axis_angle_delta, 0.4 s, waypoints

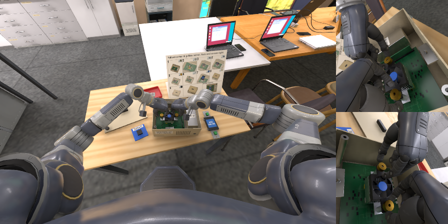R 459 -67 86, -1 0 -100, 58 82 0, 7, tips 9 32 124, 15 64 125, 7 44 64, -10 40 57, -22 40 52. L 460 25 86, 0 0 -100, -12 99 0, 17, tips 15 -24 124, 15 -69 126, 6 -43 74, -10 -40 66, -21 -39 60. Base. Head -2 57. Camera 104 -3 672, 54 -2 -84, -3 -100 0

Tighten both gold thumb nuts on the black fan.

right position: -0.1 0.0 0.0; rotation: 0.00 0.01 1.00 7.5; gripper: 1.7; thumb: 0.5 -0.7 0.0; index: 0.0 0.6 0.0; middle: 0.0 0.0 0.6; ring: 0.0 -0.1 0.4; little: 0.1 -0.1 0.3
left position: -0.1 0.1 0.0; rotation: 0.02 0.01 1.00 29.5; gripper: 1.7; thumb: 0.0 0.0 -0.1; index: 0.0 0.0 -0.1; middle: 0.0 0.0 0.0; ring: 0.0 0.0 0.0; little: 0.0 -0.1 -0.1
base: 0.0 0.0 0.0
head: -0.1 0.0
